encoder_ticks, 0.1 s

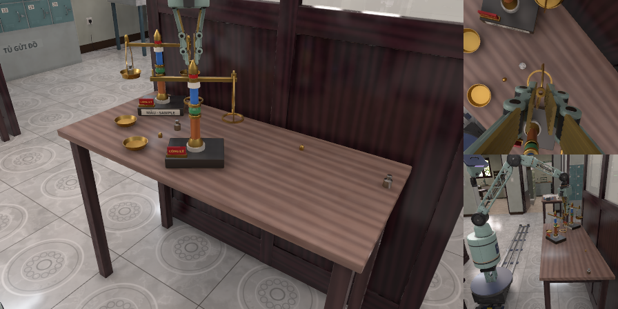R joints 3 35 82 4 57 -36, 917 -28 1041, 12 5 -99, 52 -85 2, 15. Torso joints 11. Base. Camera -106 -638 1365, 79 35 -50, 42 -91 2
2083,2444,2979,2094,2695,1634,15,11,0,0,2048

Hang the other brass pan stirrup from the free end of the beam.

2053,2404,3030,2096,2687,1674,9,11,0,0,2048
